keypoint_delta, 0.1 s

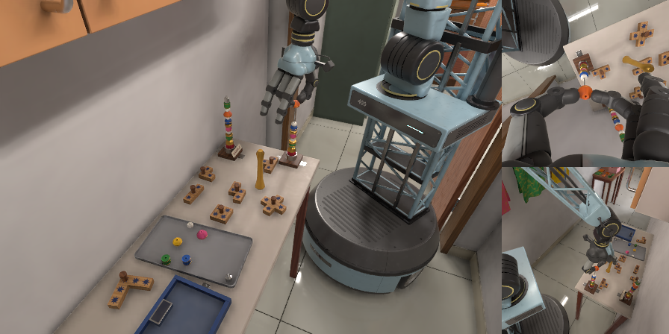R 128 448 846, -3 100 -2, -74 -3 -67, 18, tips 0 -22 158, 30 100 174, 0 19 160, -30 100 173. Base. Camera 1357, -1 63 77, 100 1 0

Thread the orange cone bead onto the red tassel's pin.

R500505500489500490511501510t500502499i500500499m500496498r500500500 B500500500
